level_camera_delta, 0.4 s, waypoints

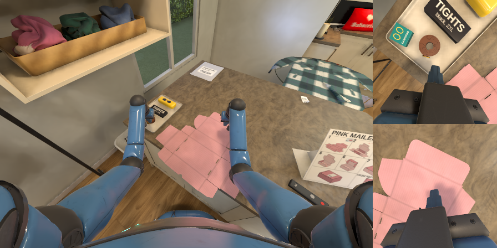R 251 671 538, 1 96 28, 100 0 -5, 0. L -239 671 565, 2 96 28, 100 0 -5, 0. Base. Head 0 52. Camera 1663, 0 78 62, 100 0 0

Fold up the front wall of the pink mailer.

R500500500 L500500500 B497509487
